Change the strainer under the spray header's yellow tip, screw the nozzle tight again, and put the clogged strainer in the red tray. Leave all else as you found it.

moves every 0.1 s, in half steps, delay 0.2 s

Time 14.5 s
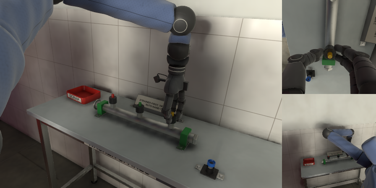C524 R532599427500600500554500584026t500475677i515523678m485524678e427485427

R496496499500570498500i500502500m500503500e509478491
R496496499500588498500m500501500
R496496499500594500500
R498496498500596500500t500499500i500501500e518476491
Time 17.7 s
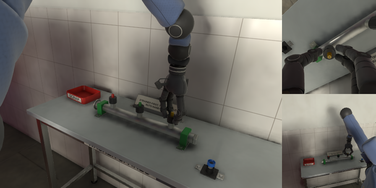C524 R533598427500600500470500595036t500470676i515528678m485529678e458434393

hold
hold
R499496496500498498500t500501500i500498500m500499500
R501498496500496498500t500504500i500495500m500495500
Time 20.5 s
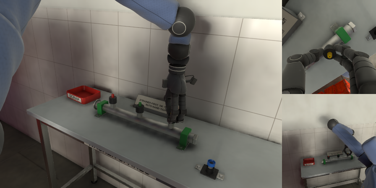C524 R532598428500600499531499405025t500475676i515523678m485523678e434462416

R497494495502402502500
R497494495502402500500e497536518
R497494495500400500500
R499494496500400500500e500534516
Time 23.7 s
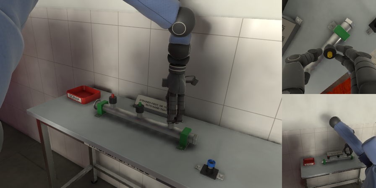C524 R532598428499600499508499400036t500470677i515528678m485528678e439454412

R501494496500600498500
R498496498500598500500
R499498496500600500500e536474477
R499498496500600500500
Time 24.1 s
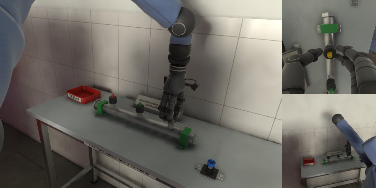C524 R533598428500600500439500421036t500470677i515528678m485528678e443448407

R499496496500602500500
R498496498500604498500e534476477
R499496496500604498500
R499496496500604500500
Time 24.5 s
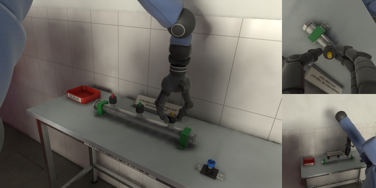C524 R533598428499600500400499492036t500470677i515528678m485528678e449441401

R499496496500606500500
R496496497500604500500e541478472
R497496495500604500500
R496496497500604500500
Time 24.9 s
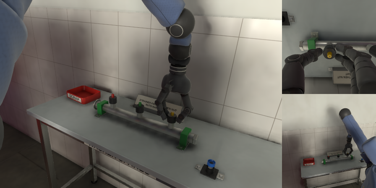C524 R533598427500600500418500557036t500470677i515528678m485528678e456435395

R496496497500582500500
R496496497500540500500
R498496498
hold
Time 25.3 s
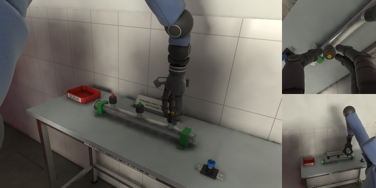C524 R533598427500600500484500599036t500470677i515528678m485528678e463430388

hold
R498496498500498498500t500505500i500494500m500494500
R498498498500496498500
Rt500505500i500494500m500494500
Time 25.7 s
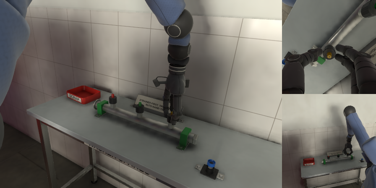C524 R532598427500600500489500599036t500470677i515528678m485528678e463430388

R500496498500498500500t500499500i500494500m500499500
R500496498500492500500t500501500i500499500m500498500
R500498498500482500500t500506498i500497498m500495498e509508507
R500496498500450500500t500510497i500494498m500493498
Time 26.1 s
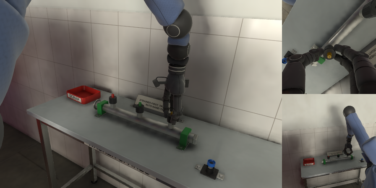C524 R532598427501600500487500599028t500473677i515523679m485524679e462430388

R500496498500418500500t500510497i500493498
R500496498500402500500i500493498m500493498
R500496500500400500500t500510496i500492497e478530535
R500496498500398500500t500512496i500491497m500492497
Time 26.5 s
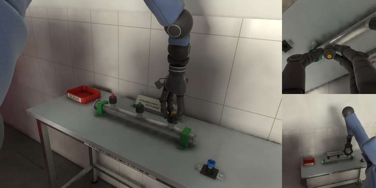C524 R533598427500600500453500588026t500474677i515522678m485523678e459432391

R500494498500398500500
R500496500500400500500m500491497
R500496500500400500500e485534530
R500494500500398500500
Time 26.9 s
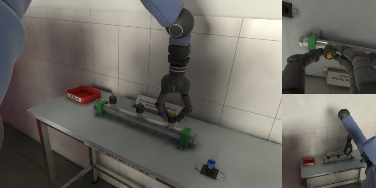C524 R533598427500600500406500533025t500475676i515522678m485522678e452438398

R500494500500400500500
R498494502500400500500
R498494502500400500500e488536528
R498496500500400500500
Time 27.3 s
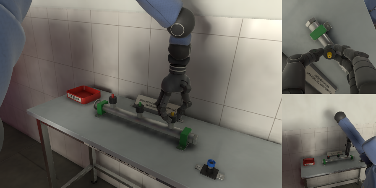C524 R533598428500600500408500460025t500475676i515522678m485522678e446444404

R498494500502398500500
R496494499500398500500e488538526
R496494499500400500500
R496494499500400502500
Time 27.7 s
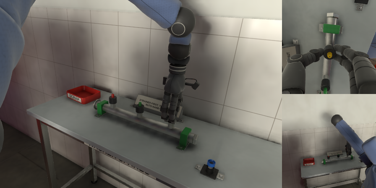C524 R533598428500600500460500409025t500475676i515522678m485523678e440451410

R496494497500400502500e492538523
R496494497502400500500
R496494497502400500500e491536521
R496494497500400500500
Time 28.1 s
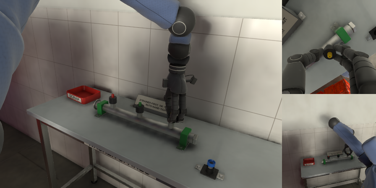C524 R532598428500600499532499405025t500475676i515522678m485523678e436458414

R496494497500398500500e495536519
R499494496500398500500
R499494496500400502500
R499494496500400502500e499536518
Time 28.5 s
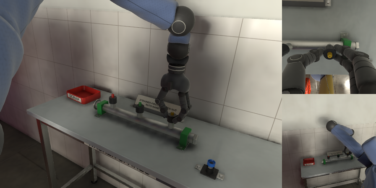C524 R532598428500600499588499453025t500475676i515523678m485523678e432466418

R499494496500400500500
R499494496500400500500e500534516
R499494496500402500500
R501494496500418500500
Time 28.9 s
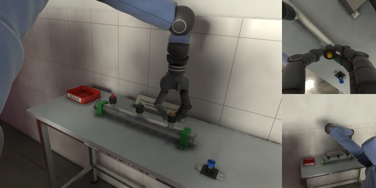C524 R532598428501600500597500525025t500475676i515522678m485523678e429473422

R501494496500454500500
hold
hold
R498494498500504500500t500509497i500491497m500492498
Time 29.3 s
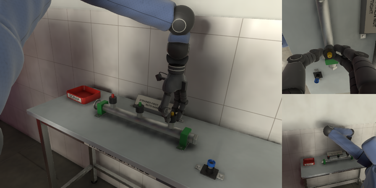C524 R532598427501600500569500573025t500475676i515522678m485523678e427478424

R498494498500506500500t500504499i500496499m500497499e512494498
R498494498500516500500t500499500i500501500m500501500
R498494498500532500500t500498500i500502500m500502500
R498496498500560500500t500497500i500503500m500503500
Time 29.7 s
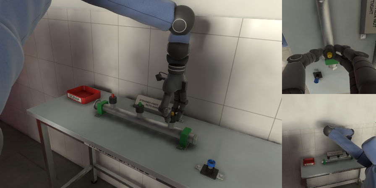C524 R532598427501600500570500572025t500475676i515522678m485523678e428477424

R498496500500586500500t500497500i500504500m500503500
R498496500500598500500e518472489
R498496500500600500500t500500499i500503500m500502500
R498496498502600500500
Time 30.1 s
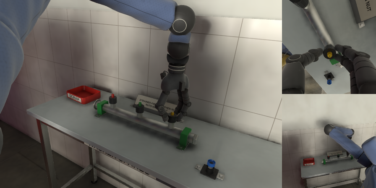C524 R532598427500600499593500537032t500471677i515526679m485526678e429474422

R500498498500600498500t500499500e520472487
R498498500500600498500t500499501
R498496500500600500500
R500496498500600500500e524472486
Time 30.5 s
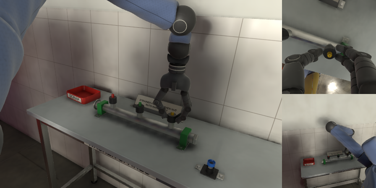C524 R532598428500600499593500464035t500471676i515529679m485528679e432466419

R502496498500600498500
R500496500500600498500
R498496500500600500500e527470482
R500496498500600500500
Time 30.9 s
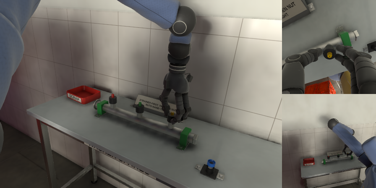C524 R532598428500600499545500411036t500470677i515529679m485528679e436459415

R501496496500600500500
R501496496500600498500e529472480
R498496498500600498500
R499496496500602500500
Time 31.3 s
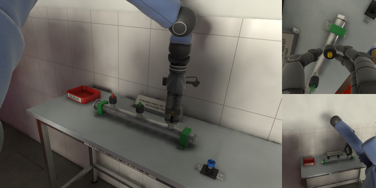C524 R533598428499600500472499404036t500470677i515529679m485528679e440452410

R499496496500600500500
R501496496500600500500e534474477
R499498496500600498500
R499496496500600498500
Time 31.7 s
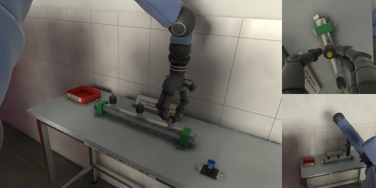C524 R533598428499600500414499448036t500470677i515529679m485528679e445445405

R496496497500600500500e536476475
R498496498500600500500
R499496496500600500500
R499496496500600500500e538480475
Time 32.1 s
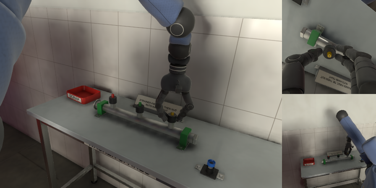C524 R533598428500600500402500520036t500470677i515529679m485528679e451439399

R496496497500600500500
R497496495500574500500
R496496497500534500500
hold
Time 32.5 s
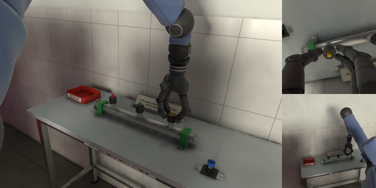C524 R533598427500600500434500575036t500470677i515529679m485528679e458433392

hold
Rt500502500i500498500m500498500
R500496498500498500500t500506500i500494500m500494500
R500496498500496500500
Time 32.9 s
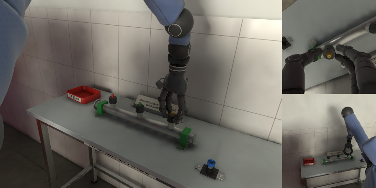C524 R533598427500600500454500589036t500470677i515529679m485528679e459432391

Rt500501499i500494499m500494499
R498498498500498498500t500502499i500498499m500498499
R498498498500492498500t500507498i500496499m500496499
R498496498500480500500t500512497i500493498m500493498
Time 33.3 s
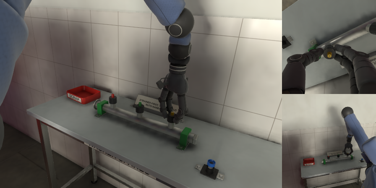C524 R533598427500600500453500588029t500473677i515524679m485524679e459432391

R500496498500448500500t500515495i500491497m500491497e500516516
R500496498500416500500m500491497
R500494500500400500500i500491497
R500494500500396500500t500513496
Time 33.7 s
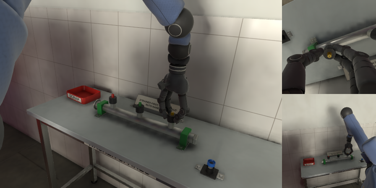C524 R533598427500600500437500578026t500474677i515523678m485523678e457433393

R500494500500394500500e481534533
R500494500500394500500
R498494500502396500500
R498494502500396500500
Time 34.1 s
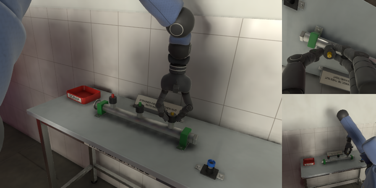C524 R533598427500600500401500513026t500475677i515523678m485523678e450439399

R498494502500396500500e483538532
R498494500500396500500
R498494500500396500500
R496492499500398500500e488536526
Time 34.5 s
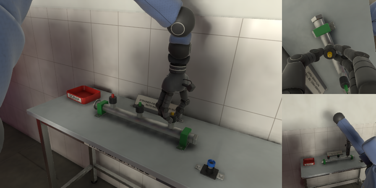C524 R533598428500600500420500440026t500475677i515523678m485523678e444446406

R496492499500400502500e493532521
R496494497500402502500e490534523
R496492497502402500500
R496492497502400500500
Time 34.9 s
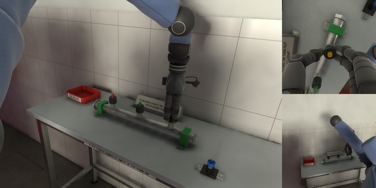C524 R533598428500600499483499402026t500475677i515523678m485524678e439453411

R496492497500400500500e490536523
R498492498500400500500e493534519
R499492496500402500500t500511496m500489497e495534519
R499496496500430500500
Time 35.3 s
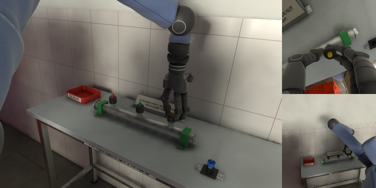C524 R532597428500600499553500415026t500475677i515524678m485524678e434461416

R498498498500470500500
hold
hold
R499478496
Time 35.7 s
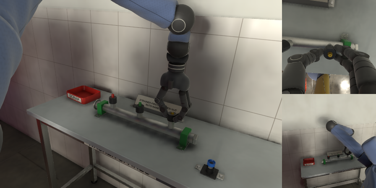C524 R532597428500600499587499452025t500475677i515523678m485523678e432465418

R499458496
R499448496
R497450493
R484454475
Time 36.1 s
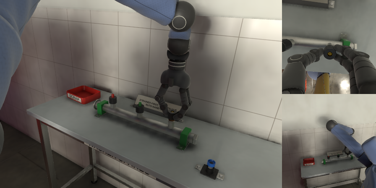C524 R532593428500600499587500451025t500475677i515523678m485523678e431463417

R471460453
R454472428500502502500e467478481
R446488415e462486484
R446518415500504500500e466506499
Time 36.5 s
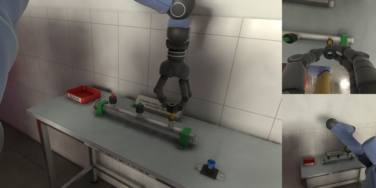C524 R530585425500600500587500451025t500475677i515523678m485523678e426457413

R453546426e478526515
R466574442498502502500e497546530
R476590460498502502500e512560538
R486600474498502500500e522570544
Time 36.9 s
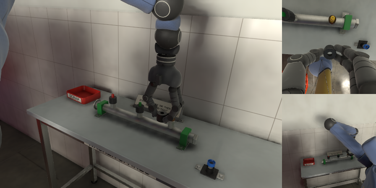C524 R518587406500600501586500449025t500475677i515523678m485523678e418457411

R490596484e524570542
R494580489500502500500
R497556493
R499534496
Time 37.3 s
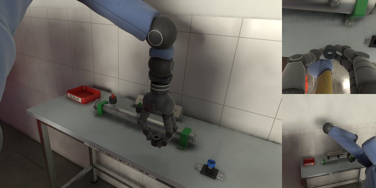C524 R515608400500600499586500448025t500475677i515523678m485523678e421470419

R498520498
hold
hold
hold
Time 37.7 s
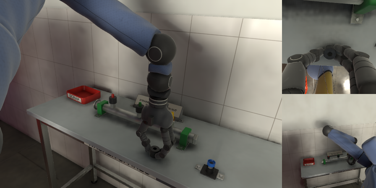C524 R514618400500600499585500448025t500475677i515523678m485523678e423477423

hold
R498498498500498500500t500506498i500495499m500494498
R498498498500496500500t500500499i500499500m500499500
Rt500499500i500502500m500502500
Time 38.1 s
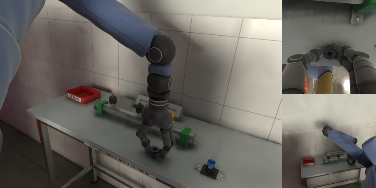C524 R515618400500600499585500448026t500475677i515523678m485523678e423477423

Rt500498500i500503500m500503500
R498494498t500497500i500504500m500504500
R500488498
R500472498m500502500
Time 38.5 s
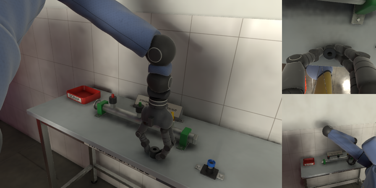C524 R514618400500600499586500449031t500472677i515526678m485526679e423478423

R498454498
R498438500503500496500e475462480
R501428504503500490500e460460474
R509416518507502483500e442464469
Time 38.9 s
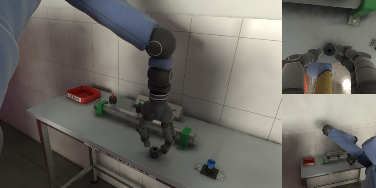C524 R515612400500600500586500449035t500470677i515528678m485528679e422474421

R519410533507502479500
R532418555508502477500
R542438571508502477500
R550458581507502479500e475518502
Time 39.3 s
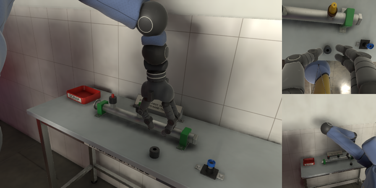C524 R518594406513599505585491448035t500470677i515528678m485528679e410465414

R552474583507502483500
R546484572506502485500
R534492556506500489500
R518496529
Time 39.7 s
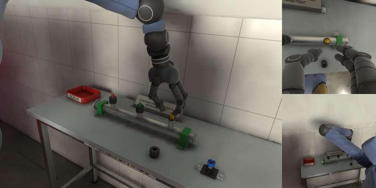C524 R529586423526596508582482446035t500470677i515528678m485528679e403467414

R505498507503500496500
hold
hold
R498504498t500505500i500494500m500494500
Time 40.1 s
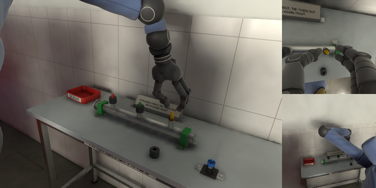C524 R533586429530595510581480446035t500470677i515528678m485528679e403470416

R500512498
R500514498t500505500m500494500
R498512498t500504499i500497499m500496499
R499512496t500510497i500492498m500492497
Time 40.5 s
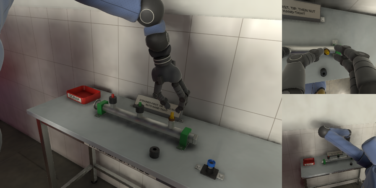C524 R533588429530595510581480446026t500474677i515523678m485523679e403472416

R499512496t500501500i500499500m500500499e509510507
R498512498i500502501m500502501e511506506
R498510498e509510507
R500506498
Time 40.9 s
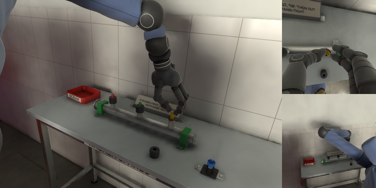C524 R533591429530595511581480446017t500480676i515519678m485519677e403474417

hold
hold
R499496496
Rt500504500i500495500m500495500
R496498497i500494500m500494500
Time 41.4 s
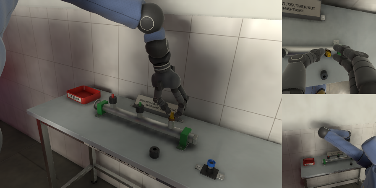C524 R533593429530595510581480446021t500477676i515521678m485521678e404474418

R496500497t500504501i500494500m500494500
Rt500504501i500494500m500494500
Rt500505500i500494500m500494500
Rt500506500i500494500m500494500
